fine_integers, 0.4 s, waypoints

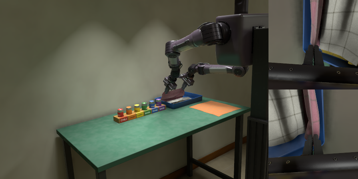R 684 -165 922, 56 0 -83, 83 0 56, 2. L 684 25 922, 56 0 -83, -83 0 -56, 2. Base. Camera -789 1275 1412, 82 -53 -23, -55 -83 -6
68374,-16471,92206,18885,18783,5729,235,68368,2496,92201,-18894,18836,-5757,221,0,0,0

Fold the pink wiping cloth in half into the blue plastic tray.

65852,-16503,90198,18993,18879,5619,34,65844,2487,90284,-18973,18947,-5629,2,1,18,-2
